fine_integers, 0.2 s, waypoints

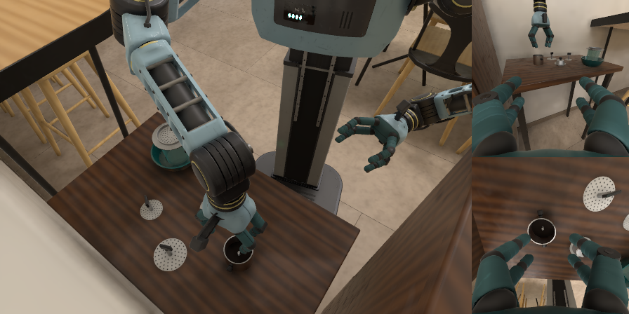R 538 -40 106, -1 -1 -100, -18 -98 1, 57, tips 19 -37 131, 19 36 131, -19 36 131, -19 -36 131. L 229 154 65, 76 -64 -8, -64 -77 2, 85, tips 19 51 131, 19 -51 131, -19 -51 131, -19 51 131. Base. Camera 748 77 654, -54 -25 -80, -36 93 -5
53829,-4014,10617,31194,-2905,-194,5681,1880,-3703,13102,1857,3599,13124,-1857,3633,13130,-1857,-3601,13121,22923,15429,6466,18946,-6665,17427,8518,1857,5073,13126,1857,-5065,13090,-1857,-5066,13090,-1857,5075,13086,0,0,0

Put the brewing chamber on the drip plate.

55054,-2389,7948,31298,-2090,52,6013,1881,-3915,13110,1857,3875,13135,-1857,3809,13148,-1857,-3874,13132,22912,15343,6486,18922,-6663,17427,8566,1857,5092,13124,1857,-5099,13085,-1857,-5099,13085,-1857,5105,13083,15,-64,9
